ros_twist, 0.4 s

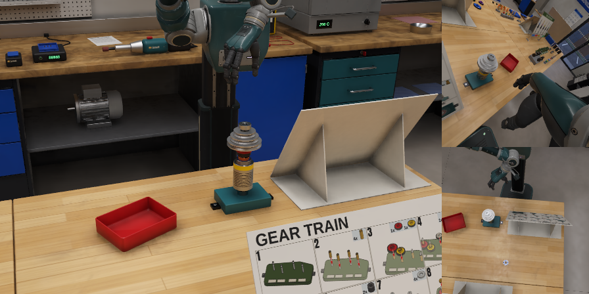R 358 -35 1156, 1 0 -100, 58 -81 0, 83, tips 15 -3 124, 24 92 126, 6 97 125, -10 40 66, -22 39 60. Base. Camera 1737 -421 1583, -89 21 -41, 22 97 1

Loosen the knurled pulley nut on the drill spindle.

twist: {linear: {x: 0.201, y: -0.033, z: -0.031}, angular: {x: 0.01, y: 0.02, z: -1.05}}
gripper: {position: 0.048}
thumb: {thumb_x: 0.000, thumb_y: 0.044, thumb_z: 0.000}
index: {index_x: 0.000, index_y: -0.035, index_z: -0.001}
middle: {middle_x: 0.000, middle_y: -0.039, middle_z: 0.000}
ring: {ring_x: 0.000, ring_y: 0.000, ring_z: 0.000}
little: {little_x: 0.000, little_y: 0.000, little_z: 0.000}
cmd_vel: {linear: {x: 0.000, y: 0.000}, angular: {z: 0.000}}
